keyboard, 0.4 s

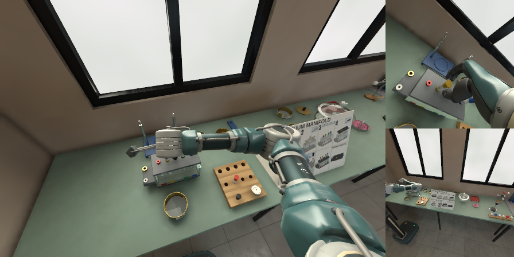R -114 496 347, -3 100 5, -29 -6 96, 31, tips 15 24 125, 24 70 125, 6 70 126, -10 39 62, -21 39 57. Base. Head -12 46. Camera 702, 0 72 69, 100 0 0

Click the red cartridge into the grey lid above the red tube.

> d43 r37 s7 ring 0 1 1
